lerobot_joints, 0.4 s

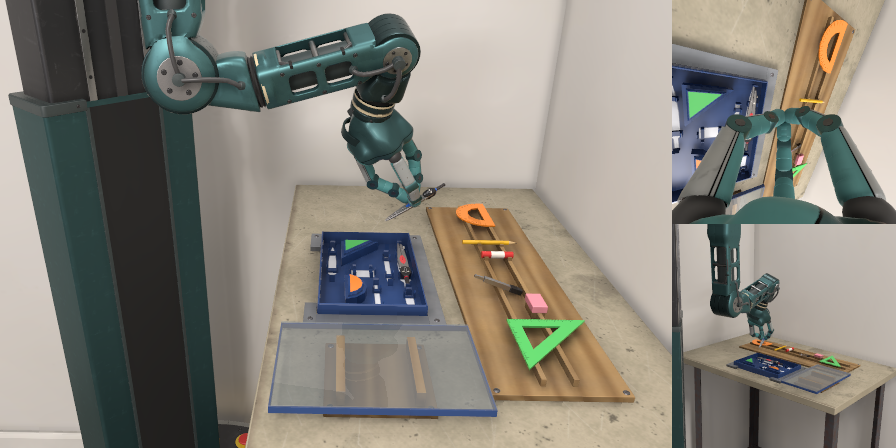R joints -49 -5 110 23 -112 22, 246 281 98, 22 46 -86, 84 36 41, 2, tips 0 -6 151, 7 4 151, -12 7 154. Torso joints 811. Base. Camera 722 -433 427, -60 69 -41, 75 66 2
{"j1.pos": -48.9, "j2.pos": -5.2, "j3.pos": 109.5, "j4.pos": 22.8, "j5.pos": -112.1, "j6.pos": 22.1, "grip.pos": 2, "thumb_x.pos": 0.0, "thumb_y.pos": -6.3, "thumb_z.pos": 151.3, "index_x.pos": 7.3, "index_y.pos": 4.2, "index_z.pos": 151.5, "middle_x.pos": -11.8, "middle_y.pos": 6.8, "middle_z.pos": 153.7, "t1.pos": 811.1, "forward.pos": 0.0, "left.pos": 0.0, "turn_left.pos": 0.0}

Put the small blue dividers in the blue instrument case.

{"j1.pos": -39.1, "j2.pos": -5.7, "j3.pos": 105.1, "j4.pos": 43.3, "j5.pos": -111.1, "j6.pos": 56.9, "grip.pos": 0, "thumb_x.pos": 0.0, "thumb_y.pos": -0.4, "thumb_z.pos": 148.3, "index_x.pos": -1.7, "index_y.pos": -0.8, "index_z.pos": 146.4, "middle_x.pos": 1.2, "middle_y.pos": -1.2, "middle_z.pos": 145.7, "t1.pos": 811.1, "forward.pos": 0.0, "left.pos": 0.0, "turn_left.pos": 0.0}
